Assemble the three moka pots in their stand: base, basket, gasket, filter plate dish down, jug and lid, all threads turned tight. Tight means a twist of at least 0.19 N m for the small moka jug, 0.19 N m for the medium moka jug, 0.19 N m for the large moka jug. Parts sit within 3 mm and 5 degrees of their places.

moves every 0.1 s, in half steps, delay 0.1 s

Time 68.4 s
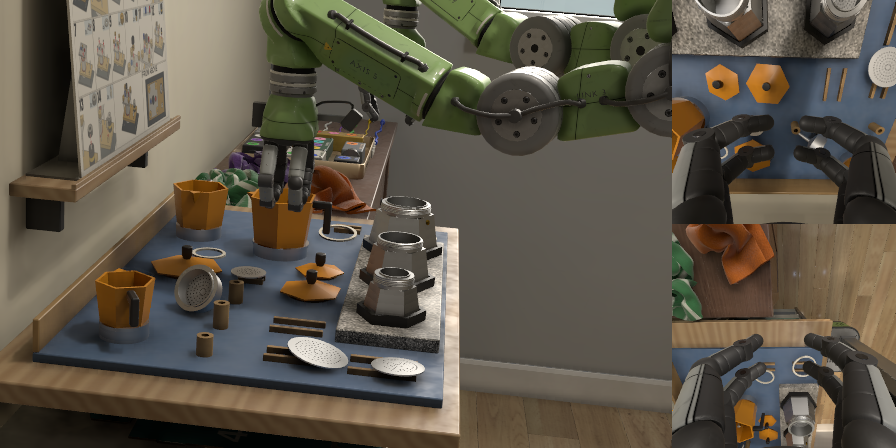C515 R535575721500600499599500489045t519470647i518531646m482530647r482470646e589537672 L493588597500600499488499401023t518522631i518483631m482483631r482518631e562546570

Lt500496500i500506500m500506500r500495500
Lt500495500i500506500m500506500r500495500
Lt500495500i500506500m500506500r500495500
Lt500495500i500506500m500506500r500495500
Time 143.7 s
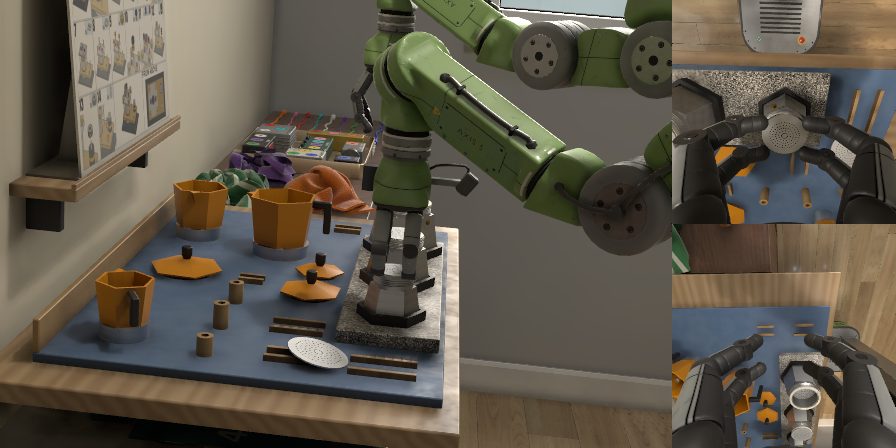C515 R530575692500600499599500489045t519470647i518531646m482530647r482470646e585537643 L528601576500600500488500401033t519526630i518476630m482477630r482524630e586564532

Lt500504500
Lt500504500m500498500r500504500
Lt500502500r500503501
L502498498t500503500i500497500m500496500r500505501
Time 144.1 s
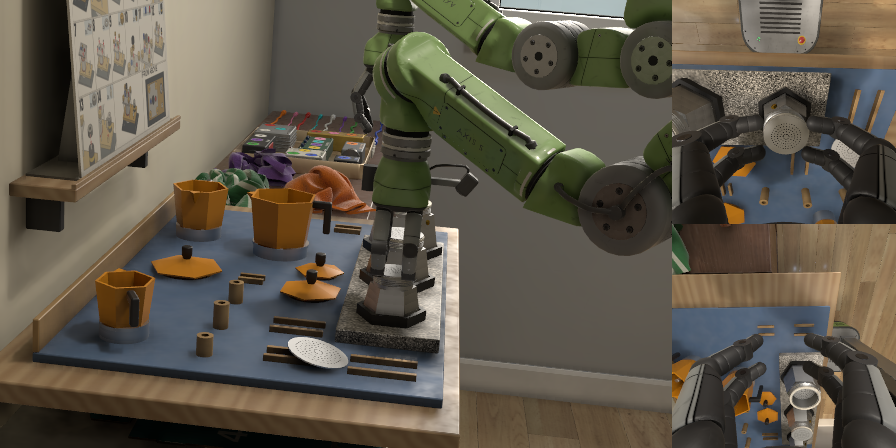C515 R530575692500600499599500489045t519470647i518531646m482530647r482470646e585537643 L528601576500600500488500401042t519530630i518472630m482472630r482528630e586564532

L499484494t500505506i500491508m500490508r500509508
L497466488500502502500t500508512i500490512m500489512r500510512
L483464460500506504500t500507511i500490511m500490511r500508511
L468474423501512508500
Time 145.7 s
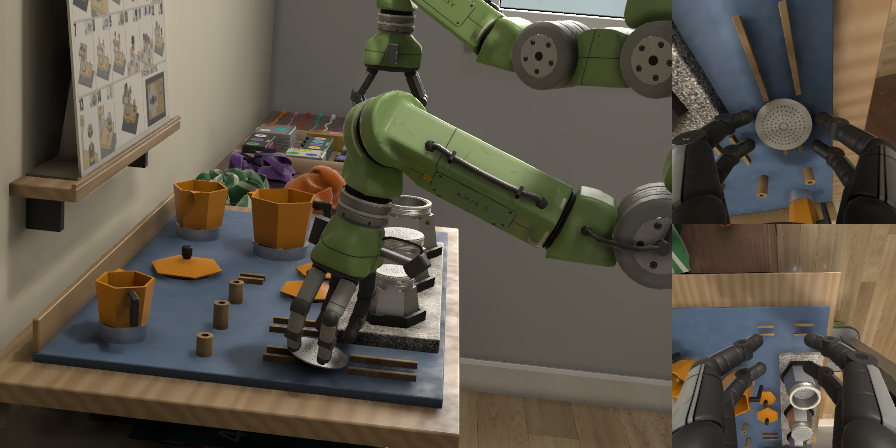C515 R530575692500600499599500489045t519470647i518531646m482530647r482470646e585537643 L507613547479598503463495407067t519542643i518458643m482458643r482541643e592570526

hold
L500506500500500502500
L498512500
L498514500498500502500
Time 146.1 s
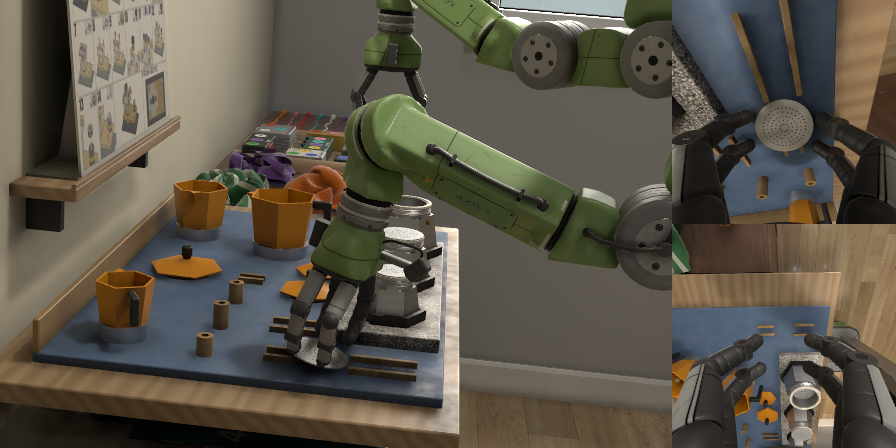C515 R530575692500600499599500489045t519470647i518531646m482530647r482470646e585537643 L507614547478598503463494407067t519542643i518458643m482458643r482541643e593570526

L498510498
L500506498
L500504498
Li500501501
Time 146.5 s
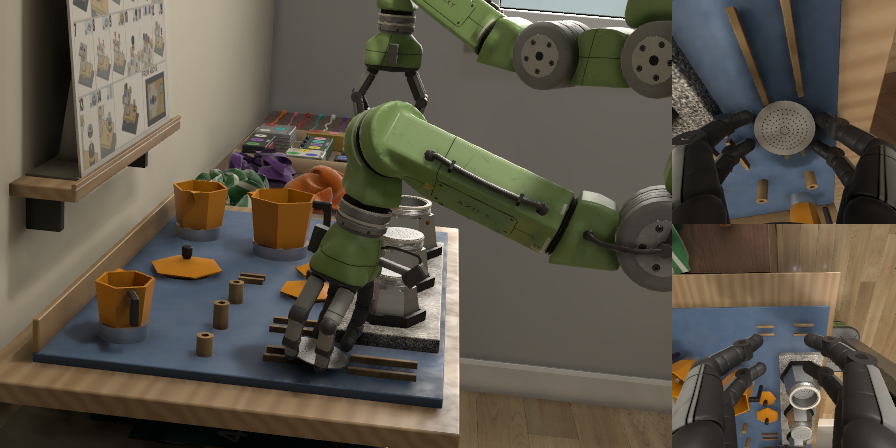C515 R531575692500600499599500489045t519470647i518531646m482530647r482470646e585537643 L506615547478598502463494407067t519542643i518458643m482458643r482541643e593570526

L500504498500500502500
hold
hold
L498508498t500497497i500504496m500503496r500497496
L498512498t500495493i500506493m500505493r500495493
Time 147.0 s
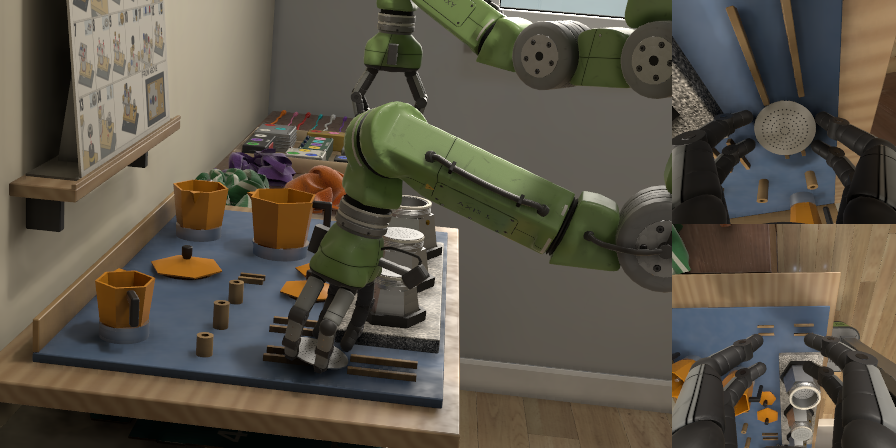C515 R531575692500600499599500489045t519470647i518531646m482530647r482470646e585537643 L506615547478597503463494407067t519542643i518458643m482458643r482541643e593570526

L498512496m500505493
L498508496t500497495i500505496m500503495r500497495
Lt500498503i500504502m500503502r500497502
Lt500497505i500507502m500506503r500494502
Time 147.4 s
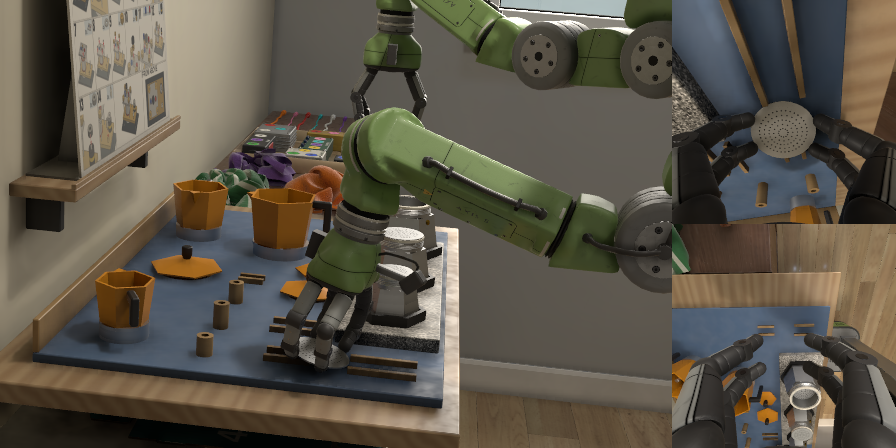C515 R530575692500600499599500489045t519470647i518531646m482530647r482470646e585537643 L505617547478597503463494407059t519537636i518462636m482463636r482537636e593571526

Lm500506502r500495502
L502504498
L502502498
L506486499t500496499
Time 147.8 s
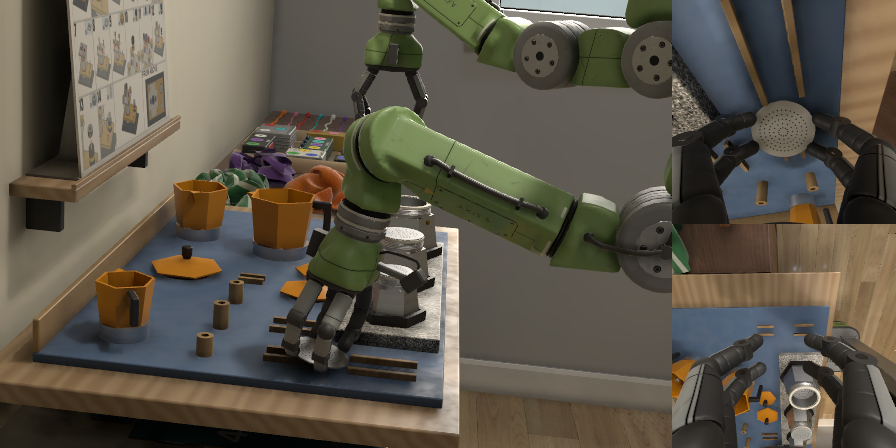C515 R531575692500600499599500489045t519470647i518531646m482530647r482470646e585537643 L506617547477597503463494407058t519538641i518463638m482464639r482535639e593571526

L513462506500500498500
L522434528500500496500t500496497i500506497m500505497r500495497
L532416548499500492500
L537414570499500490500t500497498i500507497m500506498r500493497
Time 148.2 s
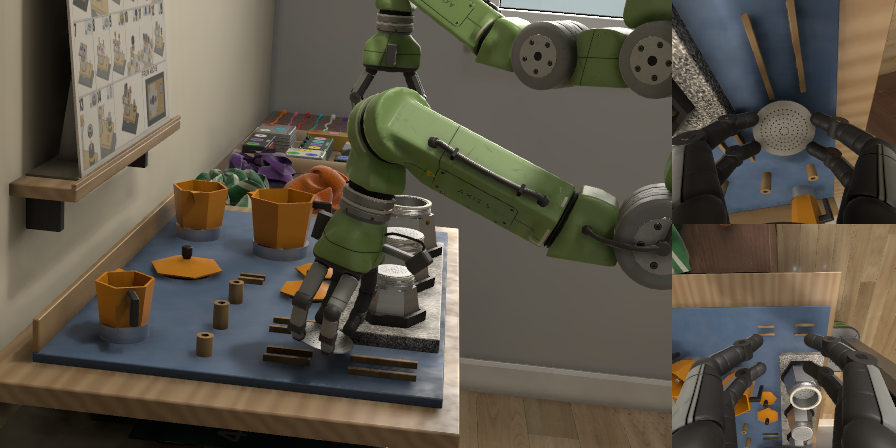C515 R530575692500600500599500489045t519470647i518531646m482530647r482470646e585537643 L508610549479598502463494407053t519535640i518466638m482466638r482535639e592569526

L539422586499500490500t500496498i500508496m500507498r500491496
L538440600499500488500t500495498i500509496m500508497r500490496
L537458608501500490500t500494498i500510496m500509497r500489496
L536476610501500490500i500510496r500489495
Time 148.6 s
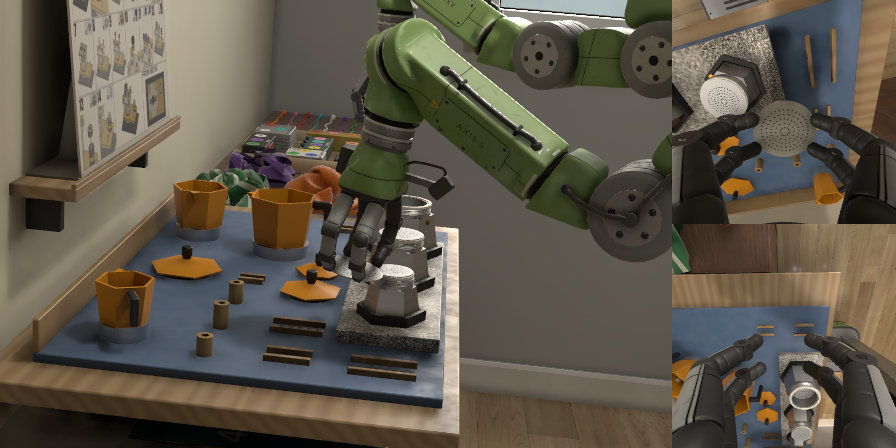C515 R531575692500600500599500489045t519470647i518531646m482530647r482470646e585537643 L515594566485599501463495407052t519535638i518466636m482467636r482535638e586563531

L533486605501500492500
L529490589501502494500
L525494572501502494500
L518496550t499493498m500509497
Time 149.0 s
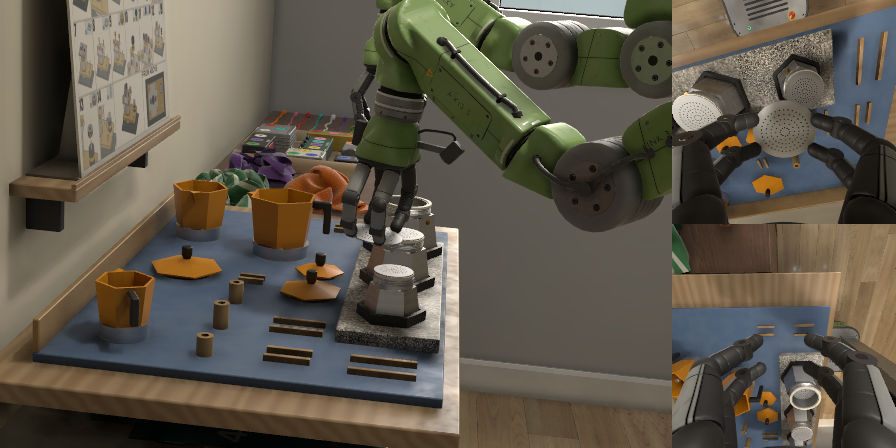C515 R530575692500600500599500489045t519470647i518531646m482530647r482470646e585537643 L522591587490600500462497407052t519535638i518466636m482467635r482536637e580559539

L512496531
L506496513
hold
Le505468493
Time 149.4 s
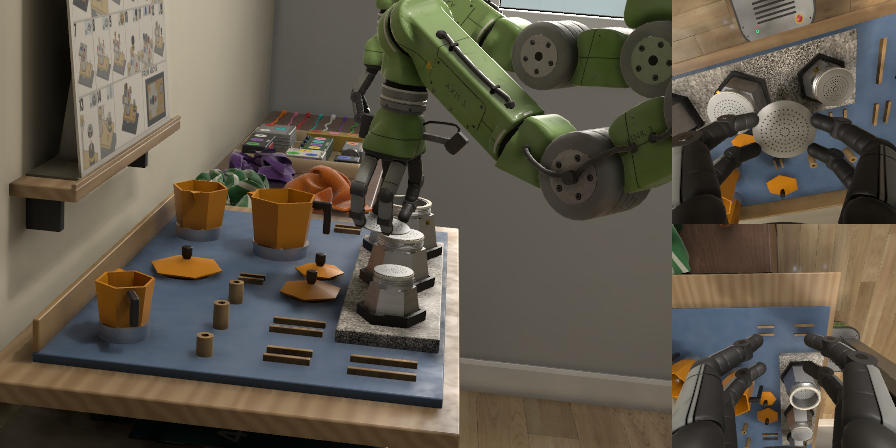C515 R530575692500600499599500489045t519470647i518531646m482530647r482470646e585537643 L524590596492600500462497408053t519535638i518466636m482467635r482535636e578558544

L502500498t500494497i500509496m500508497
Li500509497m500508498e505468493
Lt500495498i500508497r500490497
Lm500508498
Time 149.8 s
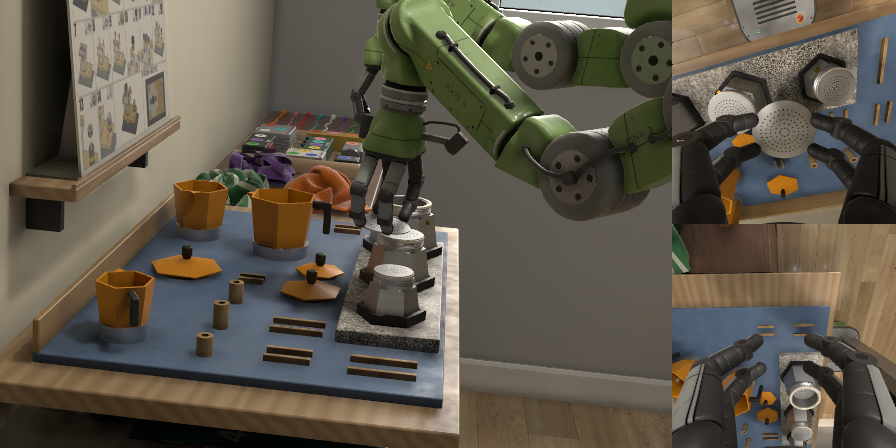C515 R530575692500600499599500489045t519470647i518531646m482530647r482470646e585537643 L524590596492600501462498408053t519535637i518466635m482467635r482535636e578558544

Lm500507498r500491497 B500499500
Lt500496498i500507497m500506498r500492497 B500492500
Li500506498m500505499r500493498 B499480500
Lt500497499r500494498 B499466501
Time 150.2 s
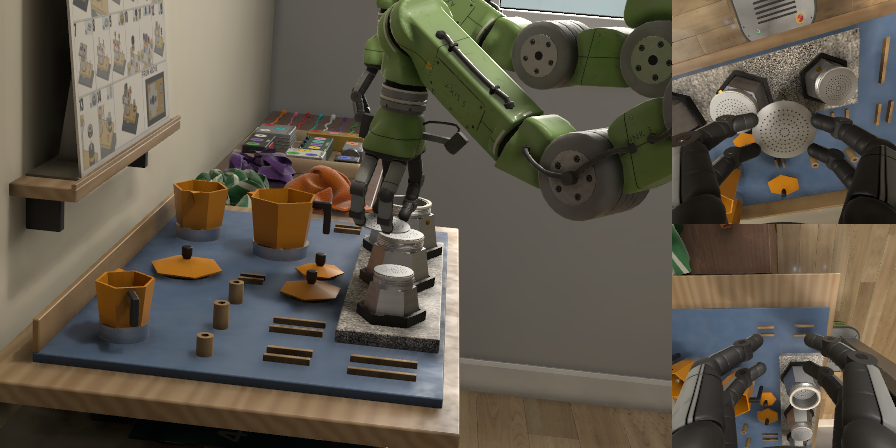C515 R531575693500600500599500489045t519470647i518531646m482530647r482470646e585537644 L525590597492600501462498408053t519535636i518466635m482467634r482535636e578558545

Li500504499m500504499 B499456501
Lt500498499m500503499r500495498 B499451501
Li500503499m500502500r500496499 B498453501
Lt500499499i500502499r500497499 B499460501
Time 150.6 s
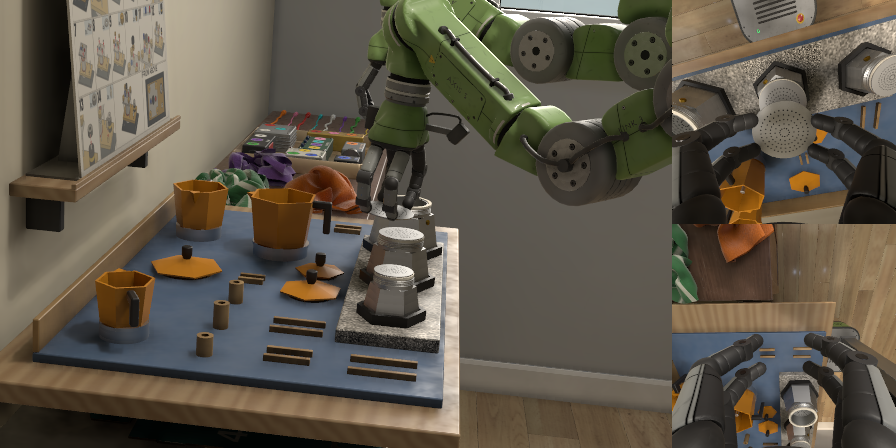C515 R533575712500600499599500489045t519470647i518531646m482530647r482470646e587537661 L527590616492600501462498407053t519535636i518466635m482466634r482535635e581558561

Lm500501500 B499472501
Li500501500r500498499 B500487500
hold
Lm500500501
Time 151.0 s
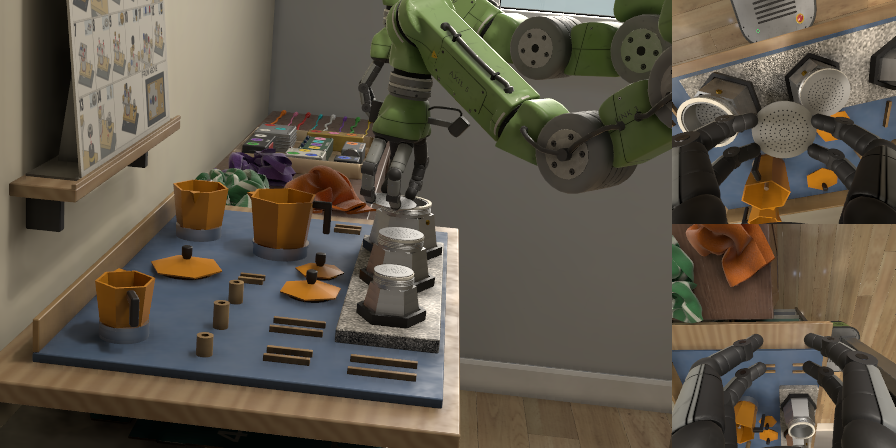C515 R535575722500600499599500489045t519470647i518531646m482530647r482470646e589537673 L529590626492600500462497407054t519535636i518465635m482466634r482535635e583558573

Lt499500500r500499500
hold
hold
hold
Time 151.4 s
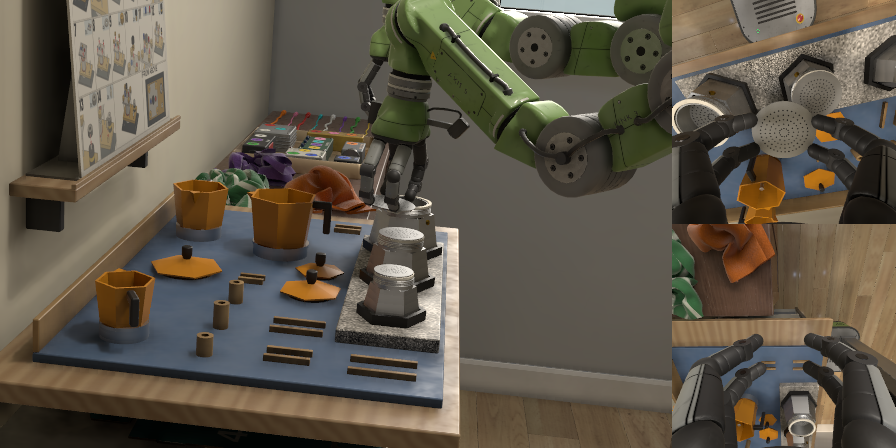C515 R534575720500600500599500489045t519470647i518531646m482530647r482470646e589537672 L529590624492600501462498407055t518536636i518465635m482465635r482535635e582558573

hold
hold
hold
L510496519500500498500
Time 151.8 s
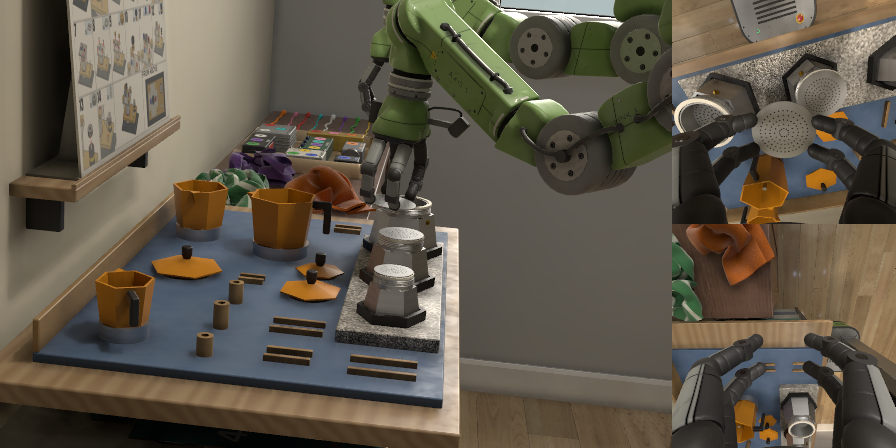C515 R534575721500600499599500489045t519470647i518531646m482530647r482470646e589537673 L529590625492600501462498407055t518536636i518465635m482465635r482535635e583558573

L520494548500500496500e487482528
L527490577499500494500
R502500502 L533490591501500492500
L532496585501500492500
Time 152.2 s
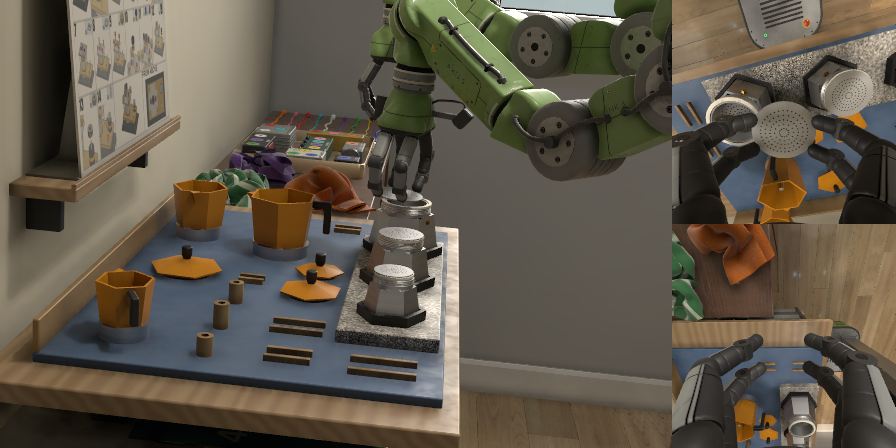C515 R534575721500600500599500489045t519470647i518531646m482530647r482470646e589537673 L533589636495600500462498407055t518536636i518465635m482465635r482535635e581555578

L528504567501500492500
L516512536
L507518511
L504514498
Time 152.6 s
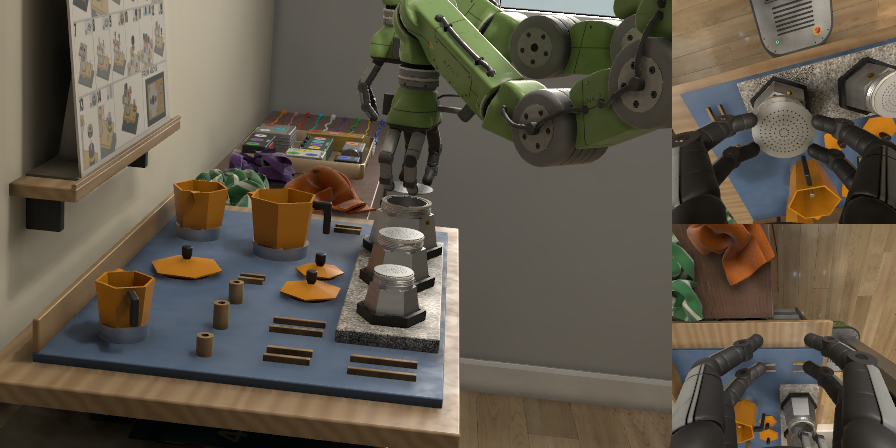C515 R534575721500600499599500489045t519470647i518531646m482530647r482470646e589537673 L537591648500600500462500407055t518536636i518465635m482465635r482535635e578554588

L502506496
hold
hold
hold
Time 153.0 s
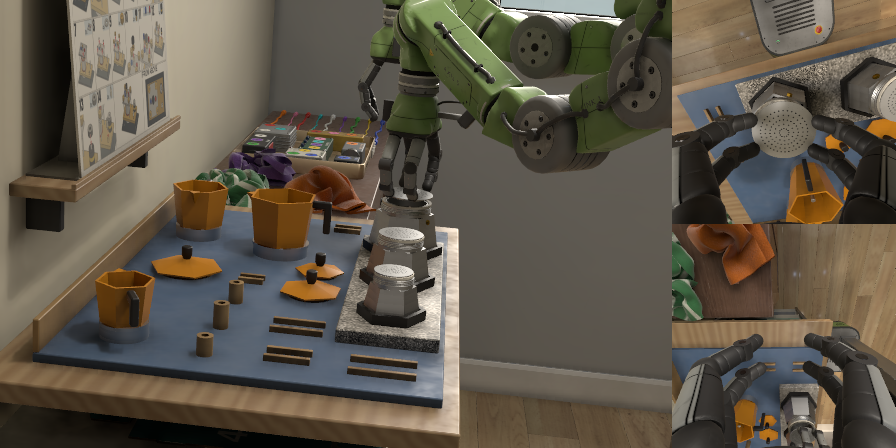C515 R534575721500600499599500489045t519470647i518531646m482530647r482470646e589537673 L537592648500600500462500407055t518536636i518465635m482465635r482535635e578555588

L502500502
L500502504
L500506502
L502508498e500500500
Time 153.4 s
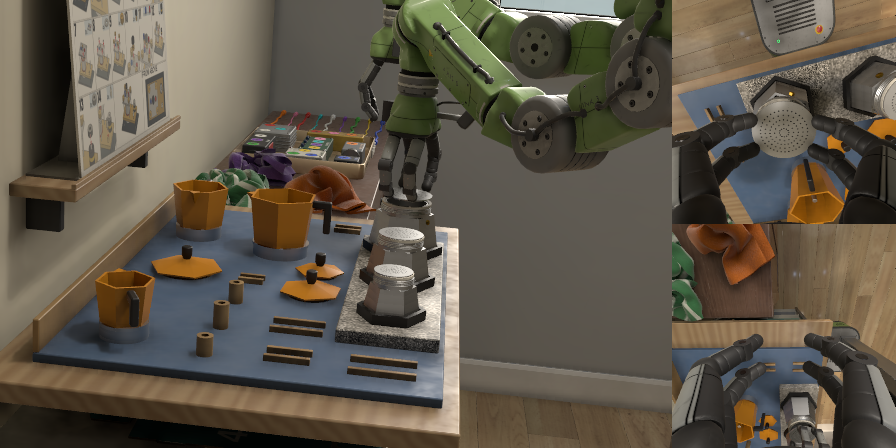C515 R534575721500600499599500489045t519470647i518531646m482530647r482470646e589537673 L537593649500600500462500407055t518536636i518465635m482465635r482535635e578556588

L502510498e502500500
L502510498e502502500
Le500504502
hold
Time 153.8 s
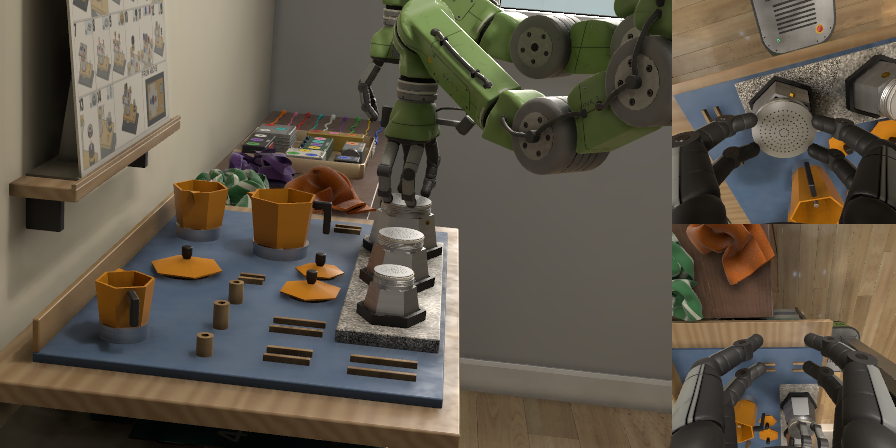C515 R534575721500600499599500489045t519470647i518531646m482530647r482470646e589537673 L537595649500600500462500407055t518536635i518465635m482465635r482535635e578556588

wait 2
L502496498t500500501i500501500m500500501r500500501
L502494498t500502505i500498504m500497504r500502504
L502490498t501504507i500495507m500494507r500505507
L502490498t501504506i500494507m500494507r500506507
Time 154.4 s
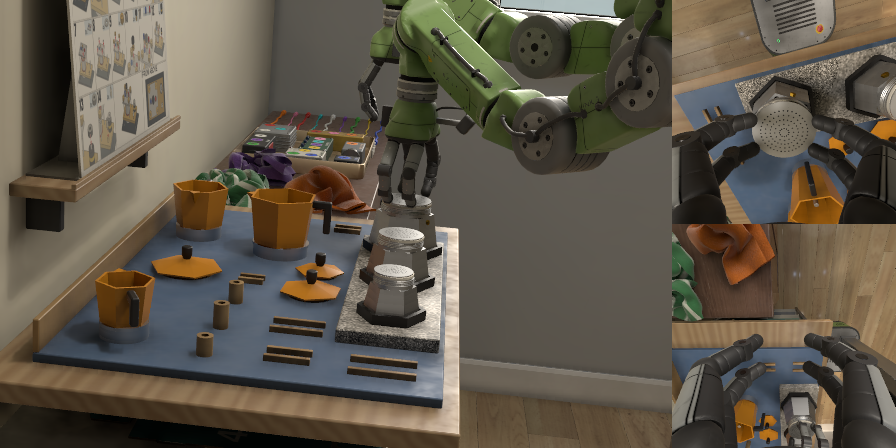C515 R534575721500600499599500489045t519470647i518531646m482530647r482470646e589537673 L537595649500600500462500407056t518536637i518464636m482464637r482536637e578556588

Li500496505
Lt500501501
Re498502500 Lr500500501e500492498
hold
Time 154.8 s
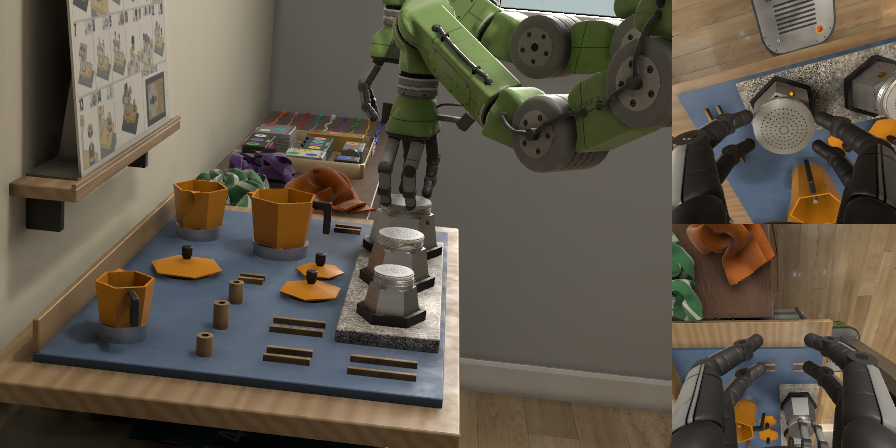C515 R534575721500600499599500489045t519470647i518531646m482530647r482470646e589537673 L537593649500600500462500407066t519540643i518458644m482458643r482542643e578555588

Lt500502500
hold
Lt500506503i500495502m500495502r500505502
Lt500515505i500485504m500485504r500515504
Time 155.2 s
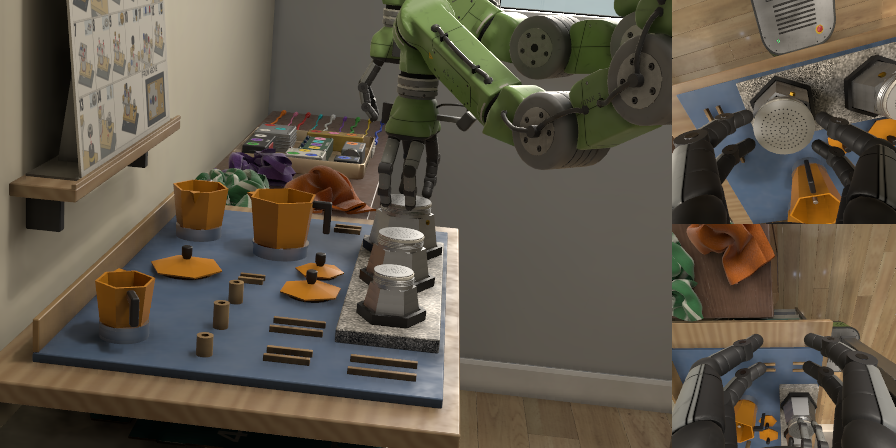C515 R534575721500600499599500489045t519470647i518531646m482530647r482470646e589537673 L537594649500600500462500407068t519542643i518458644m482458644r482542644e578554588

Lt500521504i500475503m500476503r500525503
Lt500523501i500475501m500475501r500525501
Li500483499m500482499r500517499
Lt500510498
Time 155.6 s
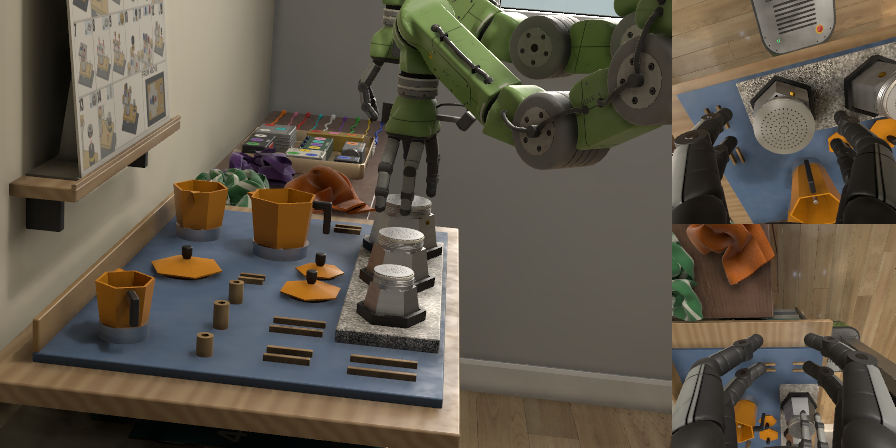C515 R534575721500600499599500489045t519470647i518531646m482530647r482470646e589537673 L537593649500600500462500407122t519568648i518430648m482431647r482570648e578554588

hold
hold
L499476494t500495500i500503500m500503500r500497500
L490456485500504500500t500486500i500509500m500509500r500491500
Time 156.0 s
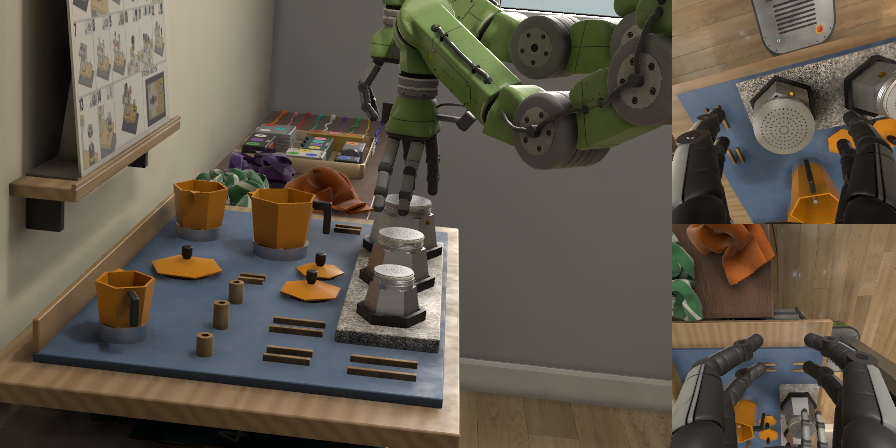C515 R534575721500600499599500489045t519470647i518531646m482530647r482470646e589537673 L537593649500600500462500407126t519574646i518426647m482426646r482574647e578554588

L465458458500510500500i500511500m500512500r500489500
L439478427500518500500t500491500i500511500m500512500r500489500
L423494408500522500500t500495500i500511500m500512500r500489500
L416504403500524500500t500496500i500511500m500512500r500489500
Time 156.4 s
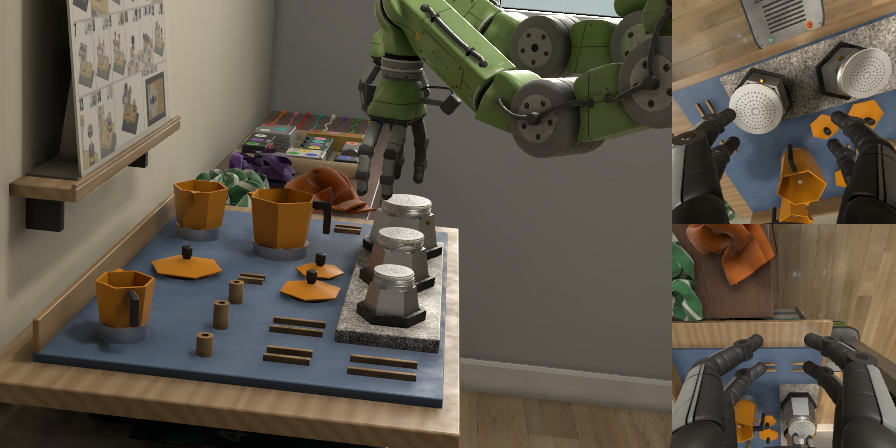C515 R534575721500600499599500489045t519470647i518531646m482530647r482470646e589537673 L528586639500600501454501411104t519559647i518439647m482440647r482561647e576550584

L414508403498524500500t500496500i500510500m500512500r500490500
L414510405498524500500t500495500i500510500m500512500r500490500
L414510405498524502500t500493500i500511500m500511500r500489500
L416510405500524502500t500492500i500510500m500505500r500490500
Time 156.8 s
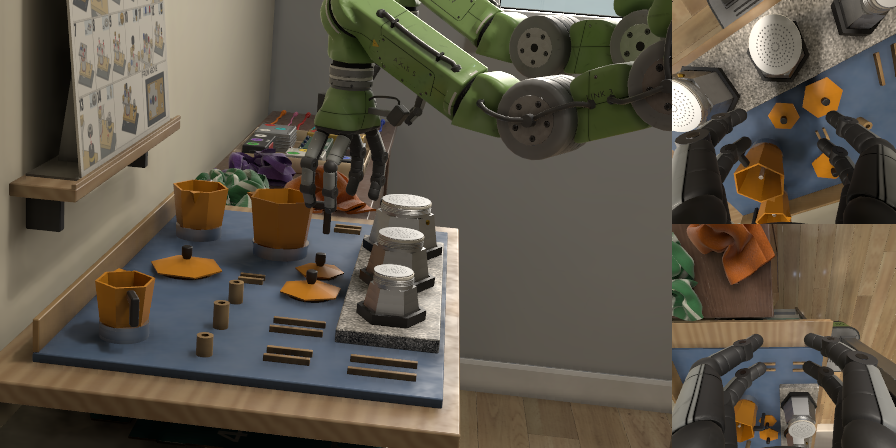C515 R534575721500600499599500489045t519470647i518531646m482530647r482470646e589537673 L510588619501600501439501421085t519553647i518452647m482454647r482548647e570549577

L416508403500524502500t500491500i500504500m500504500r500496500
L416508403498524502500t500491500i500503500r500497500
L416510403498524502500t500499500i500506499m500507499r500494499
L414510403498524502500t500487498i500525495m500524495r500475495
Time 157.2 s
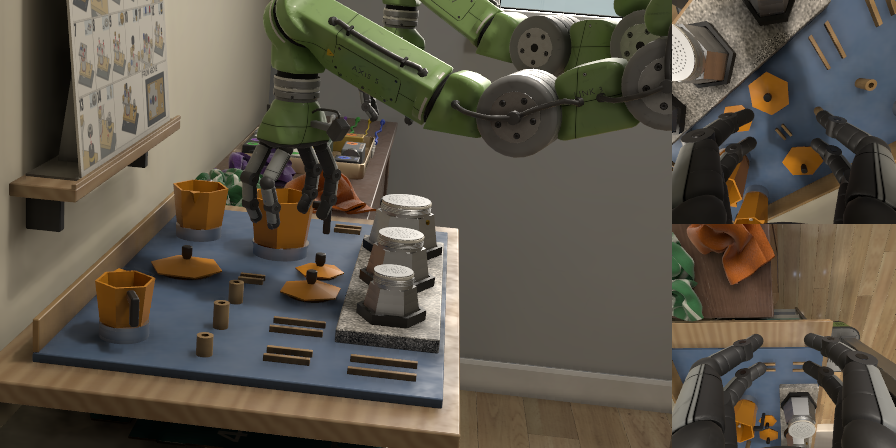C515 R534575721500600499599500489045t519470647i518531646m482530647r482470646e589537673 L492590600501600500426501432067t519543647i518459647m482459647r482541647e562547571

L414508403500524502500t500499500i500502500m500502500r500498500
L414508405500524502500t500499500i500493501m500493501r500506501
L416508405500524502500i500487502r500513502
L416508405498524502500
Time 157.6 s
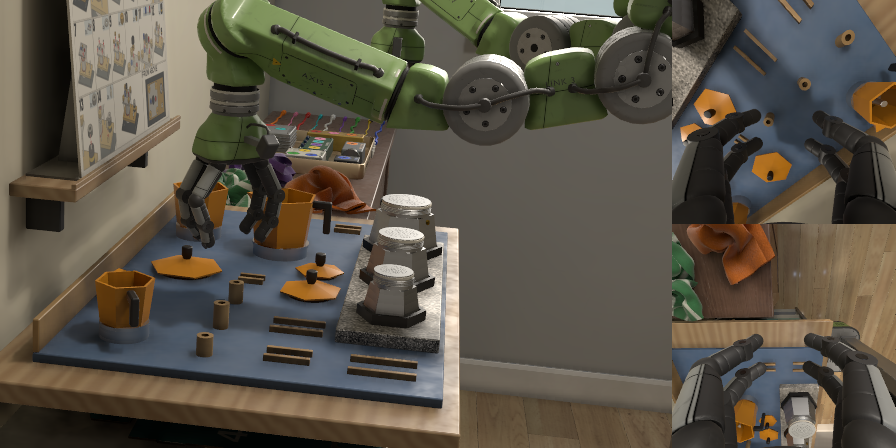C515 R534575721500600499599500489045t519470647i518531646m482530647r482470646e589537673 L474593580501600501416501446060t519540647i518464647m482464646r482536647e550543566

L419508409498524502500
L423508414498522504500
L433508431500518504500
L444508450500512502500
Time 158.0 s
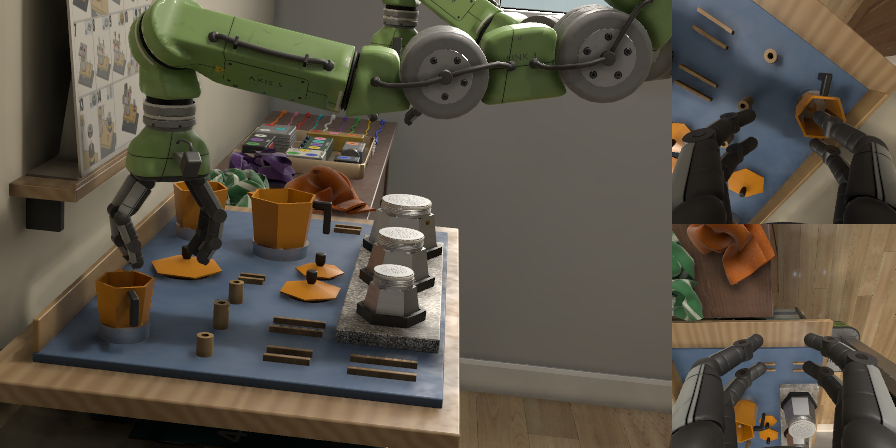C515 R534575721500600500599500489045t519470647i518531646m482530647r482470646e589537673 L457595561501600500408501461063t519540647i518460647m482460646r482540647e536535559

L459508475498506502500
L473508495
L486506504
L494502503500500502500
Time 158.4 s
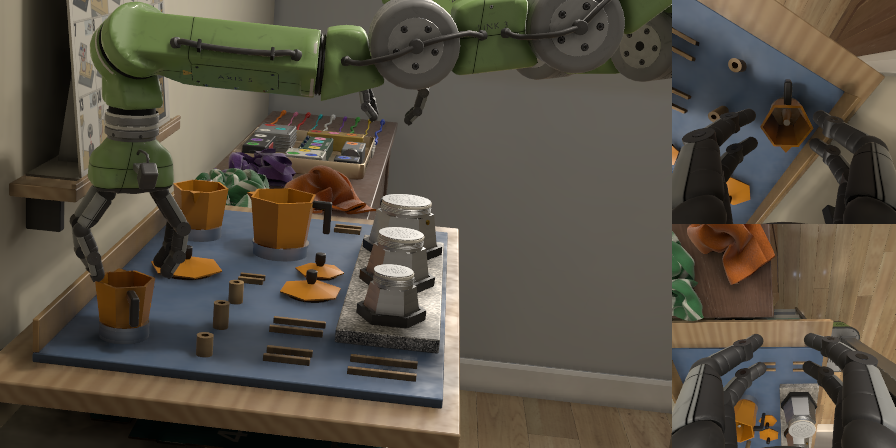C515 R534575721500600500599500489045t519470647i518531646m482530647r482470646e589537673 L449597557501600500406501465063t519540647i518460647m482460646r482540647e526527556

hold
hold
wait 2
L504498502
L504496504
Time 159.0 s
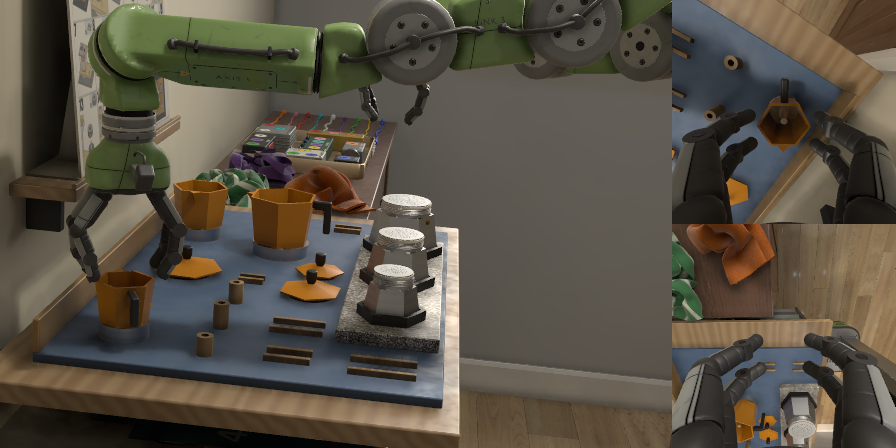C515 R534575721500600500599500489045t519470647i518531646m482530647r482470646e589537673 L448598557500600500406500465063t519540647i518460647m482460646r482540647e525526556

hold
hold
hold
L504508500
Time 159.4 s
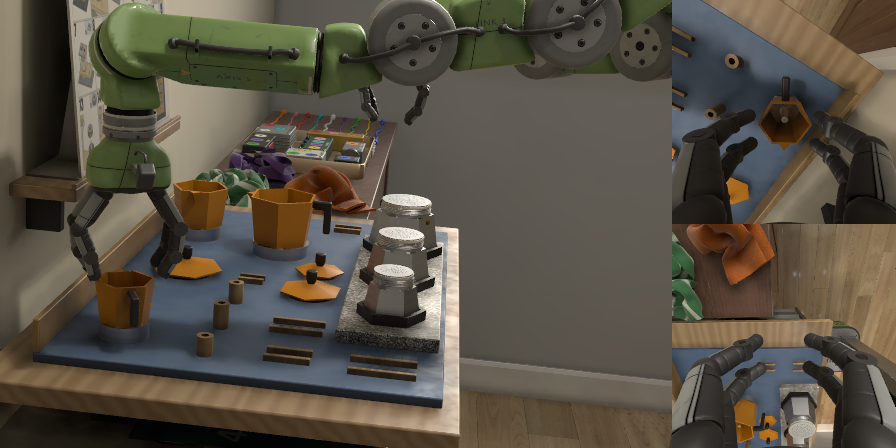C515 R534575721500600499599500489045t519470647i518531646m482530647r482470646e589537673 L448598557500600500406500465063t519540647i518460647m482460646r482540647e525526556

L504520500
L504526500
L504524500
L504518500
